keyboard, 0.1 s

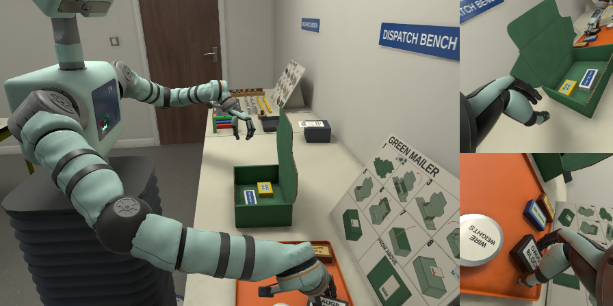R 173 565 460, 32 93 -19, 38 6 92, 62, tips 13 2 105, 16 77 106, 3 77 105. L 27 423 1082, 1 97 -26, -92 11 38, 25, tips 13 -20 104, 17 -58 106, 3 -58 105. Base. Camera 585, -2 41 91, 100 5 0

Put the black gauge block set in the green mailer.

R> x5 thumb 0 2 0 index -1 -2 0 middle 0 -3 0 L> x1
